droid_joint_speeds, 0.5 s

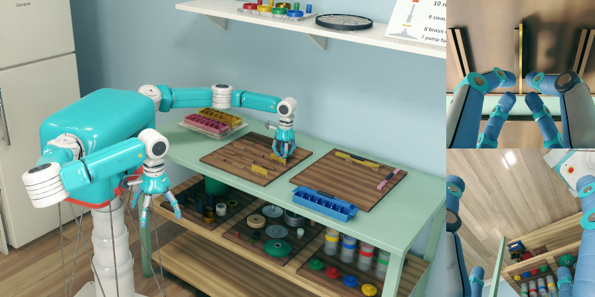R joints 86 82 -61 117 109 -98 -34, 391 -315 206, 0 0 -100, 0 100 0, 126, tips 0 -73 123, 72 0 123, 0 72 123, -72 0 123. L joints 70 60 -57 56 -96 92 126, 573 467 58, 0 -1 -100, -46 89 0, 19, tips 0 16 123, 16 0 123, 0 -16 123, -16 0 123. Torso joints 399. Base. Camera 989 -1382 1006, -31 84 -44, 93 36 2

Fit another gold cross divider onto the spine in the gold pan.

[0.00, 0.00, 0.00, 0.00, 0.00, 0.00, 0.00, 0.00, 0.000, 0.000, 0.000, 0.000, 0.000, 0.000, 0.000, 0.000, 0.000, 0.000, 0.000, 0.000, -0.03, -0.02, -0.01, -0.01, -0.01, -0.04, -0.01, 0.85, 0.000, 0.000, 0.000, 0.000, 0.000, 0.000, 0.000, 0.000, 0.000, 0.000, 0.000, 0.000, 0.000, 0.000, 0.000, 0.000]
